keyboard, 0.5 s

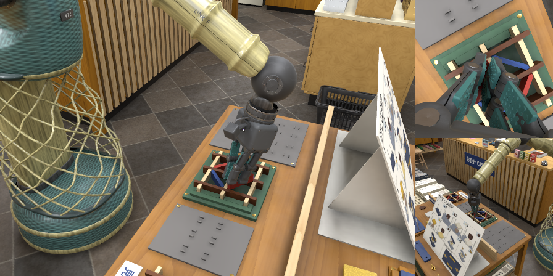R 74 514 579, -25 96 -11, -38 0 92, 7. Camera 575, 1 58 81, 100 -2 0

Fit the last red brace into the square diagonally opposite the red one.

> d2 f17 w2 k2 j4 x7
